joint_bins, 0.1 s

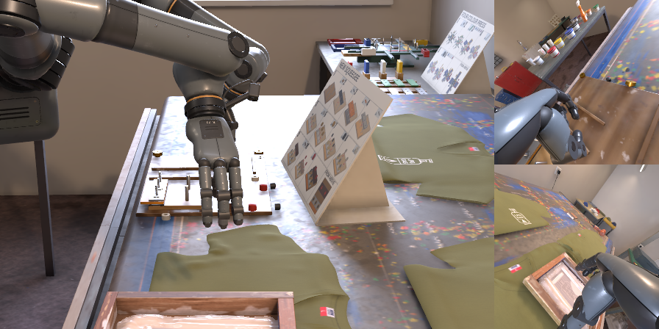R joints 60 128 -72 129 -104 87 -60, 320 -478 191, 0 1 -100, -17 -99 -1, 96, tips 17 -13 122, 29 106 123, 6 107 125, -18 107 121. L joints 94 40 -113 70 -67 92 -5, 530 154 83, 6 -6 -100, 72 -69 9, 9, tips 18 -28 107, 25 -64 109, 6 -44 75, -13 -40 67. Torso joints 695. Base. Camera -84 -1615 657, 35 88 -32, 93 -37 0

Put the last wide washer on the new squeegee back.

128 128 128 128 128 128 128 255 128 128 128 128 128 128 128 128 128 128 128 128 127 124 125 117 119 125 110 24 128 128 128 128 128 128 128 128 128 128 128 128 128 128 128 128
